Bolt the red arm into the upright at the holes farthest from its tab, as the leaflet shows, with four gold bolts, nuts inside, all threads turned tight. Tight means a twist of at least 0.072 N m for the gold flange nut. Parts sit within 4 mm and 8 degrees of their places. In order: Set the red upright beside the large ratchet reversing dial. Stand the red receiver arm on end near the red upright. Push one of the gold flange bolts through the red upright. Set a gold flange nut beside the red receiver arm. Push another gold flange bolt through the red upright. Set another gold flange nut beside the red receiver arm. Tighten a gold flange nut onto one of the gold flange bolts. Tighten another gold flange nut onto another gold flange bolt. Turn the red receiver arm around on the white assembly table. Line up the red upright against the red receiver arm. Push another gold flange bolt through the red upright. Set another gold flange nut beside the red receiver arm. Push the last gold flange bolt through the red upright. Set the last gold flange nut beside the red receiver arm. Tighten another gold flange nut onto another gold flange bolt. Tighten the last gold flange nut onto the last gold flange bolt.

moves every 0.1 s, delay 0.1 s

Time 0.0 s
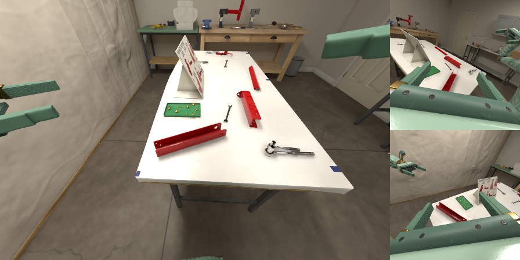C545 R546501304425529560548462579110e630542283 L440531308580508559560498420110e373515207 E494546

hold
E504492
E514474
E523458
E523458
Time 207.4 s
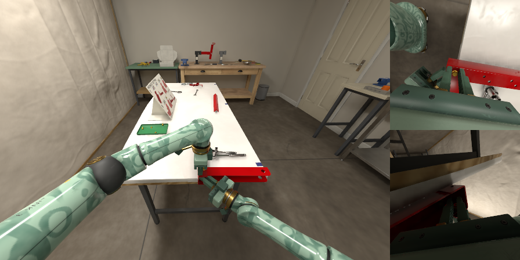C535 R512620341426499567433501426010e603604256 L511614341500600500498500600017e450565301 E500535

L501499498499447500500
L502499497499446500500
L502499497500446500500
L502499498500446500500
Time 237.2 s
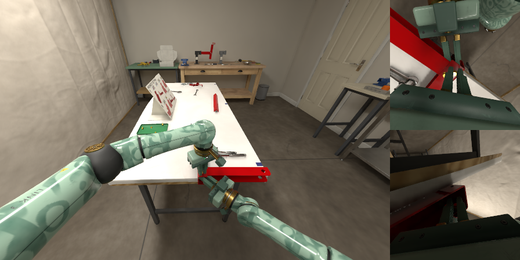C535 R512620341426499567433501426010e603604256 L513615339500600500411500454010e450557304 E500535

L499499499500523501500
L498500499500544501500
L497500499500553500500
L497500499500554500500
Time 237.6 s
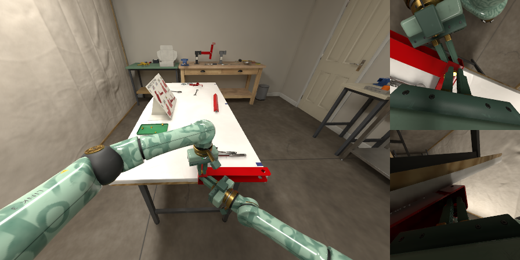C535 R512620341426499567433501426010e603604256 L512615339500600500401500488010e450559303 E500535

L497500500500554500500
L497500500500555500500
L498500501500555501500
L499500501500554501500
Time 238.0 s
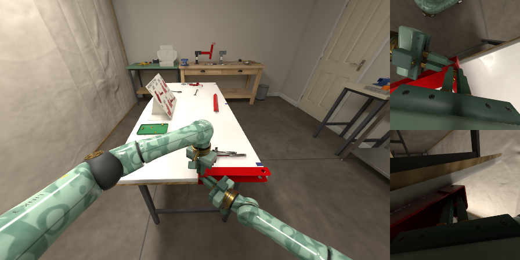C535 R512620341426499567433501426010e603604256 L511615340501600500424501565010e449563302 E500535

L499500501500554500500
L499500501500551500510
L500500500500532500507
L500499500500507500500
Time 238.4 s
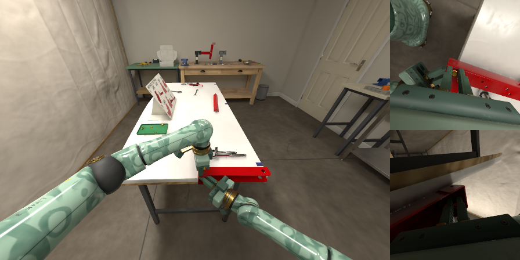C535 R512620341426499567433500426010e603604256 L511615341500600500495500600020e450565301 E500535

L500499499500478500500
L500499498500456500500e498497501
L501499497500446500500
L502500497500445500500
